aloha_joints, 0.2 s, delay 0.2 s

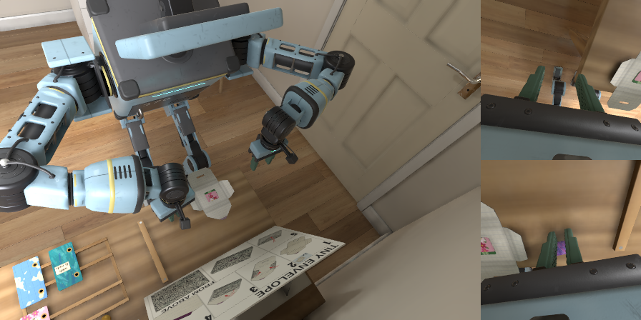R joints 138 37 -109 116 -86 75 -112, 460 -143 12, 1 0 -100, 17 -98 0, 14. L joints 136 45 -98 123 -83 86 -103, 437 173 61, 0 -1 -100, 0 -100 1, 50. Torso joints 268. Base. Camera 773 -260 839, -40 40 -83, 50 85 17
[2.375, 0.785, -1.702, 2.140, -1.457, 1.495, -1.801, 0.46, 2.408, 0.639, -1.903, 2.033, -1.506, 1.312, -1.959, 0.13, 0.268, 0.000, 0.000, 0.000]

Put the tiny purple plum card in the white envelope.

[2.371, 0.784, -1.705, 2.139, -1.461, 1.493, -1.801, 0.46, 2.414, 0.672, -1.924, 2.122, -1.529, 1.299, -1.732, 0.13, 0.270, 0.000, 0.000, 0.000]
